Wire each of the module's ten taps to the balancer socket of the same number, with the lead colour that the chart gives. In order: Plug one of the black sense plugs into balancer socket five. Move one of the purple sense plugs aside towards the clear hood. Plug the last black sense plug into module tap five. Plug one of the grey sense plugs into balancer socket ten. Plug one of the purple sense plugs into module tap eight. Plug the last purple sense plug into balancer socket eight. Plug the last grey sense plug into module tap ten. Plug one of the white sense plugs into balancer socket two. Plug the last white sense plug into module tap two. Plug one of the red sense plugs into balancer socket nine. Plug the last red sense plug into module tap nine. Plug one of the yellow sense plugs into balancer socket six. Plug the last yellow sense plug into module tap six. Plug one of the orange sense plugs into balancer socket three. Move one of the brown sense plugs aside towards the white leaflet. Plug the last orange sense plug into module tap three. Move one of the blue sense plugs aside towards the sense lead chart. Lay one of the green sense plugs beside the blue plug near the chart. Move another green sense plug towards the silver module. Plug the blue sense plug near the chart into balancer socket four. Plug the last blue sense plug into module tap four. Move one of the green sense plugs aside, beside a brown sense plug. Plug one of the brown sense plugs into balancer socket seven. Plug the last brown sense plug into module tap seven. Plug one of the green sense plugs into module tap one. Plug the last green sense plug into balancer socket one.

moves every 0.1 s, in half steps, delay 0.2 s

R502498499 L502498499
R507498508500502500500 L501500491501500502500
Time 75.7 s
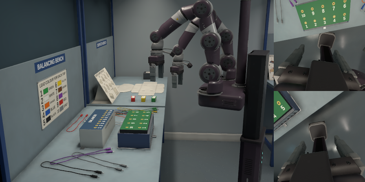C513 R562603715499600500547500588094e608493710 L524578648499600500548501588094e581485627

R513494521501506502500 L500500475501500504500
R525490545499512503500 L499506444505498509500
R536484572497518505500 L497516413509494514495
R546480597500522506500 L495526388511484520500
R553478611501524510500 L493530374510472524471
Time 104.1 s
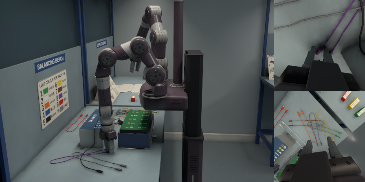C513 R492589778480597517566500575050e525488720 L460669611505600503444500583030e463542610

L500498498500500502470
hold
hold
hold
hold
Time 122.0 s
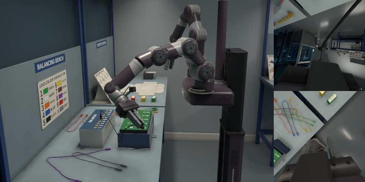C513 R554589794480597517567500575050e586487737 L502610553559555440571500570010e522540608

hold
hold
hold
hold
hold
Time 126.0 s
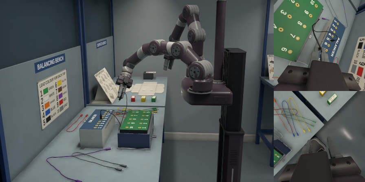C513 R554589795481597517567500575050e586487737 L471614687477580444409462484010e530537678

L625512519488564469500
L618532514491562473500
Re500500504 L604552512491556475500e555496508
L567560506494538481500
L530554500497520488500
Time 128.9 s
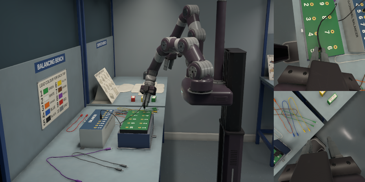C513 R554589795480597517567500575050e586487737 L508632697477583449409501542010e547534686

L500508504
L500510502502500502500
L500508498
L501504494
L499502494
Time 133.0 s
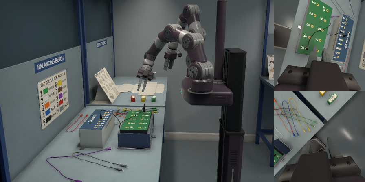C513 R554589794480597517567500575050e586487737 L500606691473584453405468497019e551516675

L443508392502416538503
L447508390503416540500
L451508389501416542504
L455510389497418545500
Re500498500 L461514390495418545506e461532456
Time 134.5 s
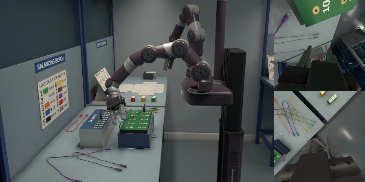C513 R554589794480597517567500575050e586487737 L474628608520569431584451476049e516541642

L513568388477434543500
L513570390476436539500
L514576396478444535500
L511576410479454529500
L507562439486470518500
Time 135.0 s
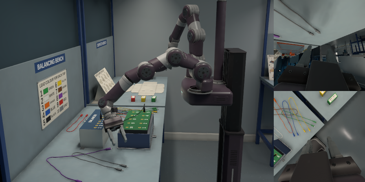C513 R554589794480597517567500575050e586487737 L477645580537565434592486538049e510561625

L504544469493486509500
L503524488
hold
hold
hold
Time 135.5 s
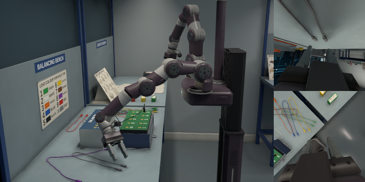C513 R554589794480597517567500575050e586487737 L479657569542564436583500555049e509580617

hold
hold
L500500502
hold
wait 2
L506504501500500500480
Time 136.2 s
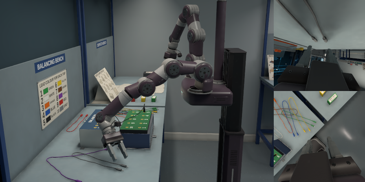C513 R554589794480597517567500575050e586487737 L478657569542564436584500555049e509580617

L512514503500502500500
L517528504500504500500
L517538504500504500500
L512538503500504500500
L506530501
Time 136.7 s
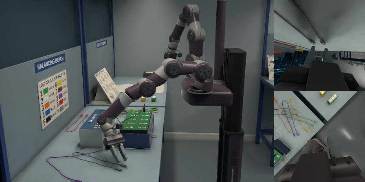C513 R554589794480597517567500575050e586487737 L480662570541564435585500553029e510581617

L502518500
L502508500
L502508500502500502471
hold
hold
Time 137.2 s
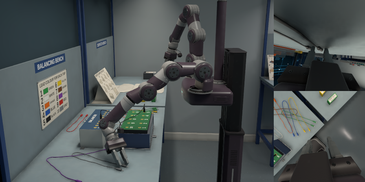C513 R554589794480597517567500575050e586487737 L481666570540564434585500552029e511587618

hold
hold
L499508494500500502500
hold
hold
L498498496
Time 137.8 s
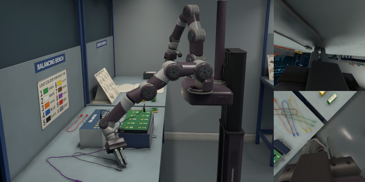C513 R554589795480597517567500575050e586487737 L482666571541564435585499552010e511587618

L494482499502504502500
L479450509505514495500
L462416523509526489500
L444398535514542480500
L433394544517556474500
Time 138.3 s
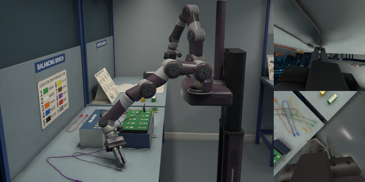C513 R554589794481597517567500575050e586487737 L480664570539565434586499550010e510581619

L425396547517564470500
L421398548516568468500
L421402548514572468500
L423404547511574471500
L425406549507578473500
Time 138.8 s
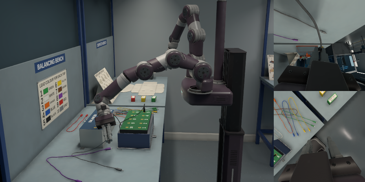C513 R554589794481597517567500575050e586487737 L461637581519568429596473500010e508559626

L424412553505580473500
L419426560499582474500
L415442566493584473500
L419468578489586473500
L430488591485586472500
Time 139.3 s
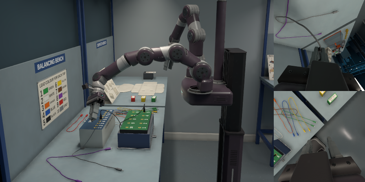C513 R554589794480597517567500575050e586487737 L441614595488571431563452439010e510542633

L455500600480586468500
L478504605477586462500
L497506607473584461500
L507506608471584461500
L511506607469584461500
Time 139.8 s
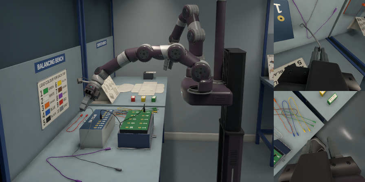C513 R554589794481597517567500575050e586487737 L425610619459570441490433427010e510539643

L513506607469584463500
L514508605468584466500
L516506605466584470500
L521504606465584474500
L525504606463586476500
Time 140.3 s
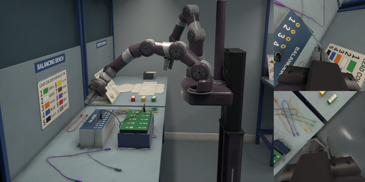C513 R554589795481597517567500575050e586487737 L427612647445572458428433480010e515534653

L533506605461586478500
L539504604461584480500
L545502603462584484500
L551504605462584486500
L555504606463584492500
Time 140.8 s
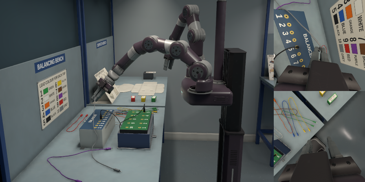C513 R554589795481597517567500575050e586487737 L433613675436574479431457558010e520529662

L557510606465582496500
L552536595470576500500
L541564578474566501500
Re500498500 L525572543480544502500e500556518
L510562513488524501500
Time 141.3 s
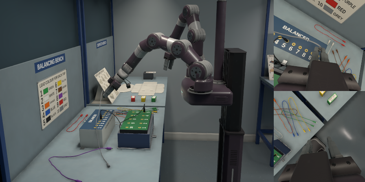C513 R554589795480597517567500575050e586487737 L445616703434575502489488599010e527527670

L504544498496512500500
L502528496
L502512498
L502508498
hold
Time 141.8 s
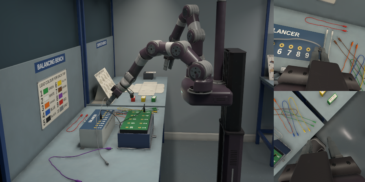C513 R554589795480597517567500575050e586487737 L448630709435575510512498599010e526538673

hold
hold
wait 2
L504498496
hold
hold
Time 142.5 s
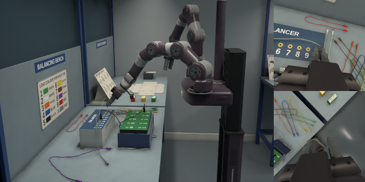C513 R554589795480597517567500575050e586487737 L448631709435575510512498599010e526539673

L502496498
hold
hold
L504502496498500502500
L505508491496500504500
L503512492495500505500
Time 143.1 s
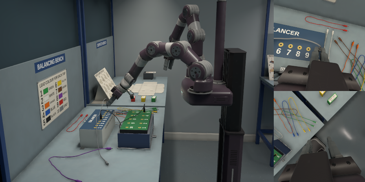C513 R554589795480597517567500575050e586487737 L448631708435575510512498599010e526539673

L501512494496500504500
L500508496
L500506496498500502500
L498504496
L498502498
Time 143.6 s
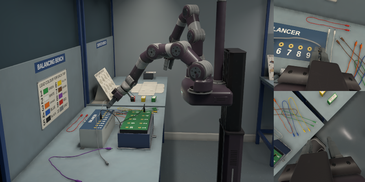C513 R554589795480597517567500575050e586487737 L448634707432573508512501599010e526542673

L498504498
L502506498
L504512498
L502518498
L502518496
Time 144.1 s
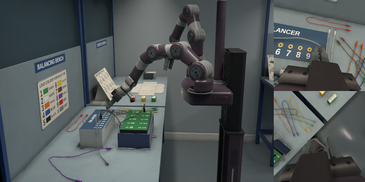C513 R554589795480597517567500575050e586487737 L448636707432573507512502599010e526543674

L502518496
L502520496
L502524496
L500524496
hold
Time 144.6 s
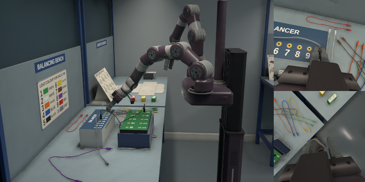C513 R555589794480597517567500575050e586487737 L448638707431572507512502599010e526546674

L502516496
hold
L502514496
L502506498
L504498498
L504494498
L504490498
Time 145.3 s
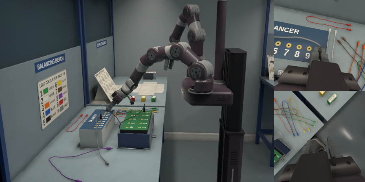C513 R554589795480597517567500575050e586487738 L448639707431572507512502599010e526546674

hold
hold
hold
hold
L504496498
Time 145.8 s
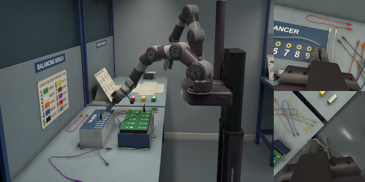C513 R554589795480597517567500575050e586487737 L448639707432573507512502599010e526545674

L504502498500500500510
L504502498500500500509
hold
hold
hold
L504496498
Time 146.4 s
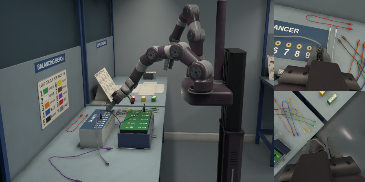C513 R554589795480597517567500574050e586487737 L448639707432573507512502599019e525546674

L508488497
L518472496
L532456494
L551428492
L565402488
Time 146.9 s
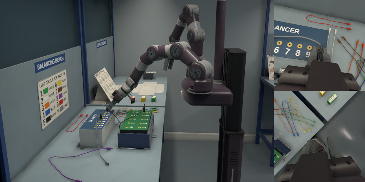C513 R554589795481597517567500575050e586487737 L450637707432573507512502599019e527543674

L561394489
L547404490
L529428492
L515454494
L508480497
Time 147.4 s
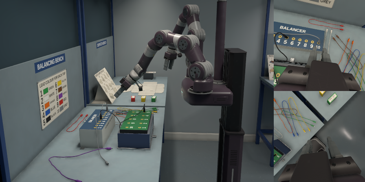C513 R554589795480597517567500575050e586487737 L463614706432573508513501599019e538521669

L504492498500500500500
hold
hold
hold
B504504500
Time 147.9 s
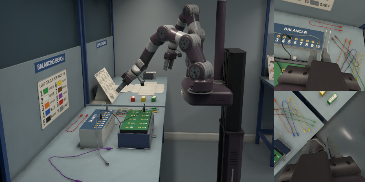C513 R554589795480597517567500575050e586487737 L465608705432573507512501599019e541516668

B512512500
B522522500
B531530500
B538537500
B543542500
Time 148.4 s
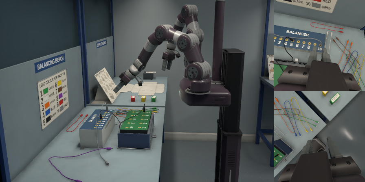C513 R549589790480596517567501575050e581487733 L460607701432573507512502599019e536516664

B546545500
B548546499
B548546499
B545544500
B541540500
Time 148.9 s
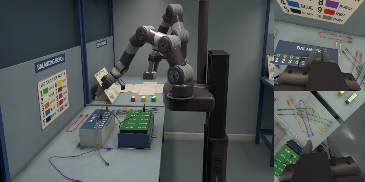C513 R522589770480597517567500574050e557487715 L433608681432573507513502599019e511516645

B535534500
B528527500
B519519500
B509510500
hold
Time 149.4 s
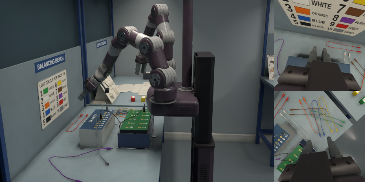C513 R501589754481597518567500574050e535487698 L412608665432573508512501599019e489516629

hold
hold
hold
hold
hold
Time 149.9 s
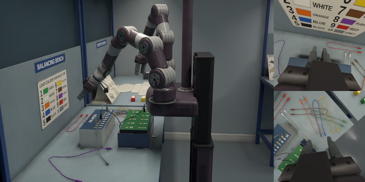C513 R501589753480597517567501574050e532487696 L412608664432573507513502599019e487516626

hold
hold
hold
hold
L507498489496504502500
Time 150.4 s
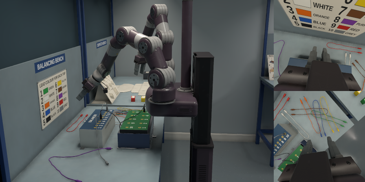C513 R500589753481597517567500574050e532487696 L411608664432573507512502599019e486516626

L514500480491512507500
L524502469478524515500
L535504456466536522500
L542506445455548532500
L541506441446556541500
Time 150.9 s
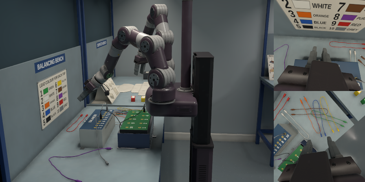C513 R500589753481597517567500574050e532487696 L414608660428569508524514596019e489516625

L539506441441558545500
L537506443439558550500
L536504447438556552500
L534504450436554554500
L532500452434550558500
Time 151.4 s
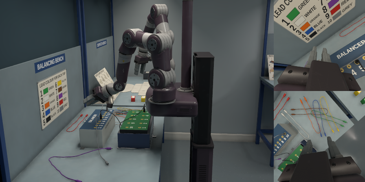C513 R500589753480597517567500574050e532487696 L424610647414548518548563561019e495519618

L535500454433548560500
L537500455433544560500
L537502455431540561500
L537504457431538559500
L538508461432536556500e460544434
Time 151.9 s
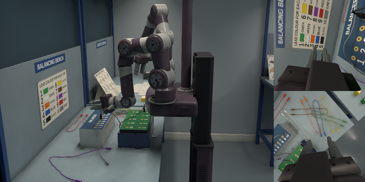C513 R500589753480597517567500574050e532487696 L435610635411518541514598488019e489530611

L536516463432534553500e455540429
L534524466431534549500e462534418
Re500500498 L533534470429540547500e483526405
L533546474427546545500
Re500498500 L530556478430558541500e516508412
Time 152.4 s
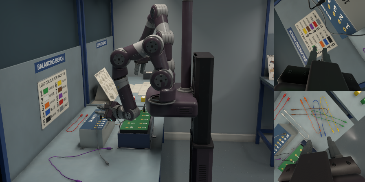C513 R500589753480597517567500574050e532487696 L445615626421511561461568438019e480540594

Re500498500 L526562483436568534503e539502435
Re500498500 L522566485443576527500e527506456
Re500498500 L518568486448584522500e488510471
Re500498500 L514568486458590519500e451520482
L512568484466594516500
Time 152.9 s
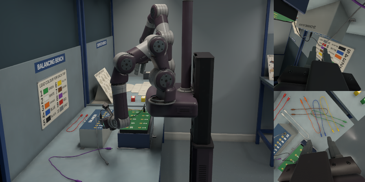C513 R500589753480597517567500574050e532487696 L452628623452527584417518447022e484543576

L512568486473596511500
L510568487479596509500
L507568491483590508500
L503564496487580506500
L498552502492554503500
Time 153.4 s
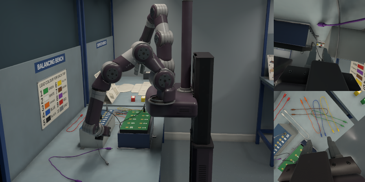C513 R500589753480597517567500574050e532487696 L457647620528550582406499533022e470553576

L493536507496528502500
L495518507498510502500
hold
hold
hold
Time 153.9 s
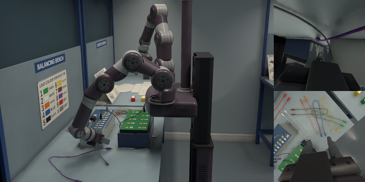C513 R500589753480597517567500574050e532487696 L456657620553554565423500563022e461567584

hold
hold
L500500500
hold
L500498500
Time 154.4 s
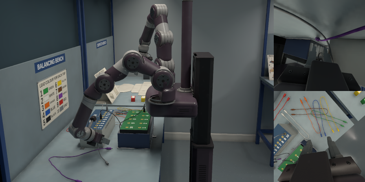C513 R500589753481597517567500574050e532487696 L456657620553554565422500563022e461567584

hold
hold
hold
L506502497500502500500
L512508497500508500500
L518518496500516500500
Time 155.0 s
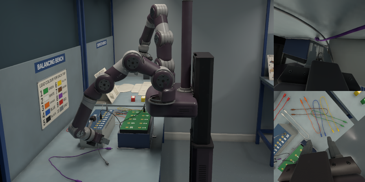C513 R500589753481597517567500574050e532487696 L455657621553554565422500563022e461567584

L521524493500524500500
L519530492500524502500
L517532494500520502500
L512528497
L506520497500504500500
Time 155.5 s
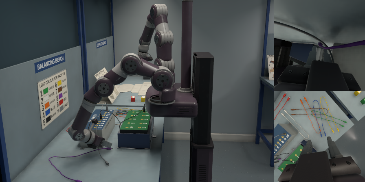C513 R500589753480597517567500574050e532487696 L459662619562554557432500574022e460573587

L502512498
L502508500
L502508500498500502478
hold
hold
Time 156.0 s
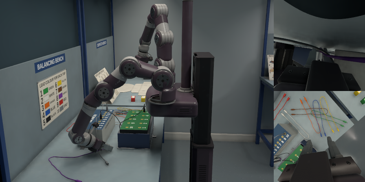C513 R500589753480597517567500574050e532487696 L460666619565554554436500577022e460578588

hold
hold
hold
L502500500
L500486498496496500500
L496452497489488495500
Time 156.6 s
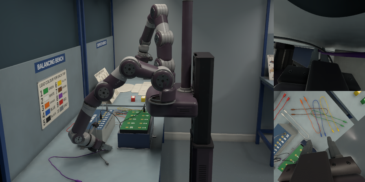C513 R500589753480597517567500574050e532487696 L460666619565554554436500577010e460577588

L492416497483478490500
L492386499474468485500
L494372503467458480500
L497368504465452474500
L497370504462448470500
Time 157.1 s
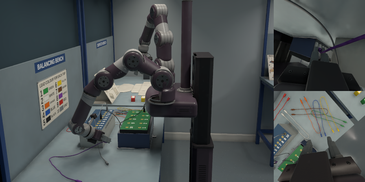C513 R500589753481597517567500574050e532487696 L458652619559558556426512566010e461560587

L497374504462442468500
L496378502462438466500
L496382502462434466500
L496382500464430468500
L496382498467426476500
